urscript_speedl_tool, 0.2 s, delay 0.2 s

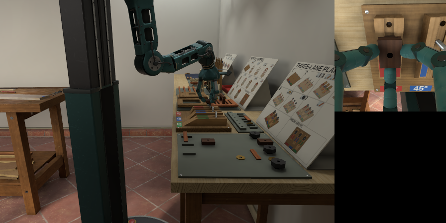R 194 238 1075, 2 100 -1, -54 0 -84, 31, tips 0 -25 152, 21 12 153, -19 11 152. Base. Camera 321, 0 26 96, 100 1 0

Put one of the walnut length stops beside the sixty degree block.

speedl(in_tool([-0.001, 0.000, 0.002, 0.00, 0.00, 0.00]), a=5)
rq_move(228)
set_thumb([0.000, 0.000, 0.000])
set_index([0.000, 0.000, 0.000])
set_middle([0.000, 0.000, 0.000])
set_base([0.000, 0.000, 0.00])
